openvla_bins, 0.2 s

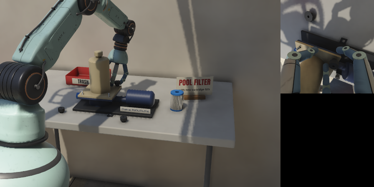R -124 -56 1571, -22 95 24, 87 30 -39, 57, tips 0 -36 147, 31 18 146, -35 15 148. Base. Camera 1389, -1 -93 -38

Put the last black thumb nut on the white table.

134 129 121 132 136 123 102 128 128 128 128 128 128 133 129 127 128 128 128
